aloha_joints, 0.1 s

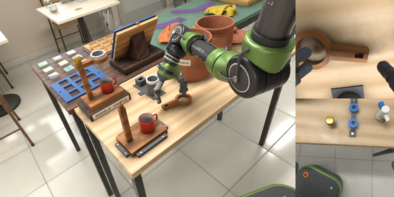R joints 14 -14 117 50 -109 50, 424 -175 173, 43 25 -87, 50 -87 0, 126, tips 0 -75 146, 12 74 147, -12 74 147. L joints 5 1 88 -40 -93 -88, 447 323 55, -4 0 -100, -15 99 0, 90, tips 0 54 145, 12 -53 147, -12 -53 147. Torso joints 755. Camera -232 554 628, 77 -15 -63, -29 -95 -12
[0.087, 0.023, 1.528, -0.696, -1.629, -1.532, 0.72, 0.000, 0.054, 0.145, 0.012, -0.053, 0.147, -0.012, -0.053, 0.147, 0.251, -0.239, 2.044, 0.880, -1.899, 0.864, 1.00, 0.000, -0.075, 0.146, 0.012, 0.074, 0.147, -0.012, 0.074, 0.147, 0.755]

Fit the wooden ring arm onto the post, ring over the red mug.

[0.087, 0.009, 1.478, -0.697, -1.555, -1.470, 0.71, 0.000, 0.055, 0.145, 0.012, -0.053, 0.147, -0.012, -0.052, 0.147, 0.250, -0.237, 2.041, 0.879, -1.898, 0.865, 1.00, 0.000, -0.075, 0.146, 0.012, 0.074, 0.147, -0.012, 0.074, 0.147, 0.755]
